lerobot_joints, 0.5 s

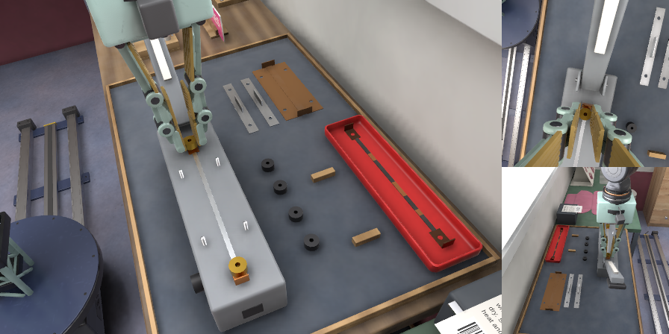R joints 32 39 121 0 20 -124, 582 -340 887, 0 0 -100, 100 5 0, 17. Torso joints 150. Camera 562 -781 1245, 16 67 -72, 94 -34 -11
{"j1.pos": 31.6, "j2.pos": 39.4, "j3.pos": 120.6, "j4.pos": -0.3, "j5.pos": 20.3, "j6.pos": -124.1, "grip.pos": 10, "t1.pos": 150.0}

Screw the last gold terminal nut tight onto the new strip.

{"j1.pos": 31.7, "j2.pos": 39.5, "j3.pos": 120.6, "j4.pos": 0.3, "j5.pos": 20.2, "j6.pos": -78.1, "grip.pos": 0, "t1.pos": 149.9}
